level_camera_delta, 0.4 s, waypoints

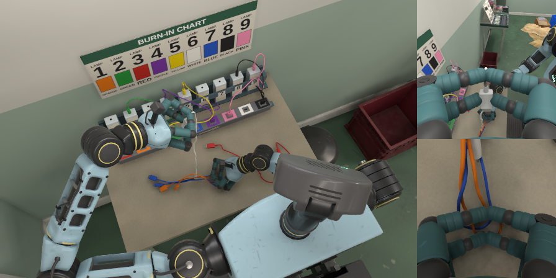R 3 1313 439, -72 69 -8, -12 0 99, 0, tips 19 -4 110, 19 7 111, -19 5 109, -19 -6 109. L -44 769 402, 79 37 48, 52 0 -85, 0, tips 19 4 108, 19 -7 108, -19 -13 108, -19 13 108. Base. Camera 2125, -1 91 41, 100 1 0

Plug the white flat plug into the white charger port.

R500503501500500500500t500507494i500489491m500490493r500510494 L507490504500500500500t500486487i500520479m500521480r500480481 B500500500
